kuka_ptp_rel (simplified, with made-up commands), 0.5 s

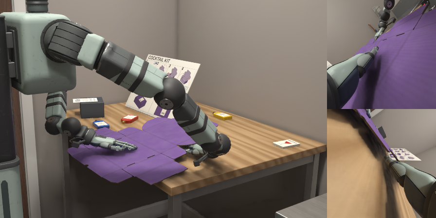R joints 63 28 48 40 -32 -45 -106, 554 -168 730, 24 34 -91, 10 92 37, 24, tips 46 87 63, 22 121 82, 4 126 89, -15 120 85. L joints 39 30 50 111 -68 40 -137, 305 14 732, 26 -28 -92, -84 41 -36, 25, tips 47 -87 63, 22 -121 81, 4 -129 85, -14 -123 81. Torso joints 760. Base. Camera -357 -1296 1307, 54 81 -25, 83 -55 1

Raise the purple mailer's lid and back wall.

R: PTP_REL {A1 -0.34, A2 -0.27, A3 0.39, A4 -0.74, A5 0.14, A6 -0.42, A7 0.04}
R: GRIP(23.4)
R: SET_index({index_x 0.0, index_y -2.4, index_z 2.3})
R: SET_middle({middle_x 0.0, middle_y 0.3, middle_z -0.1})
L: PTP_REL {A1 -1.08, A2 -1.18, A3 0.10, A4 -5.47, A5 2.30, A6 -1.68, A7 4.57}
L: GRIP(24.4)
L: SET_index({index_x 0.0, index_y 1.0, index_z 0.9})
